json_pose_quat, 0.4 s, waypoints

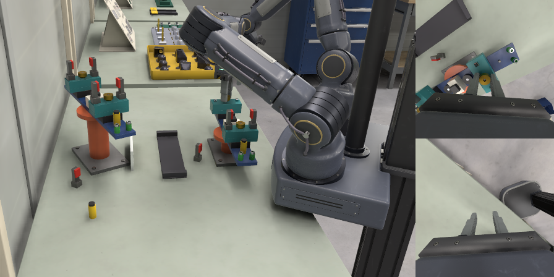R 393 -360 972, 0 0 -100, -96 27 0, 36. L 388 -124 1004, 0 0 -100, -8 -100 0, 25. Base. Camera -13 1175 1536, 30 -84 -45, -93 -35 4
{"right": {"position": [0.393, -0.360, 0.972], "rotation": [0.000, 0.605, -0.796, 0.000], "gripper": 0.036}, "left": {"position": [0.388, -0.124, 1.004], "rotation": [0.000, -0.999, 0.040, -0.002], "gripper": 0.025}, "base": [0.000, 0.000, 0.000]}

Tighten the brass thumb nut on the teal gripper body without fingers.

{"left": {"position": [0.386, -0.125, 1.003], "rotation": [0.002, -0.941, 0.340, -0.001], "gripper": 0.000}}
